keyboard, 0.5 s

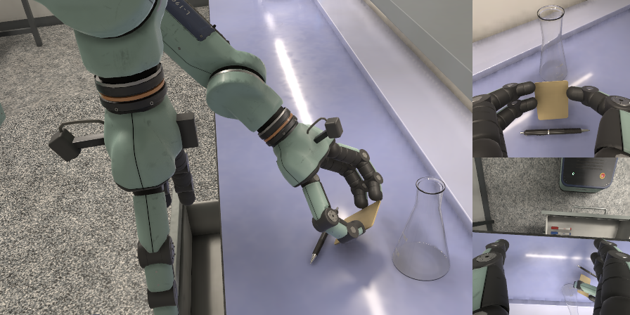R -113 371 405, 0 100 0, -6 0 100, 152, tips 0 -92 177, 15 90 178, -15 90 178. L 143 516 590, 64 71 -31, -44 0 -90, 51, tips 0 38 162, 15 -36 162, -15 -36 161. Camera 578, -6 55 83, 99 11 0

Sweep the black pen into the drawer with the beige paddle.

L> a29 f9 w14 q3 x15
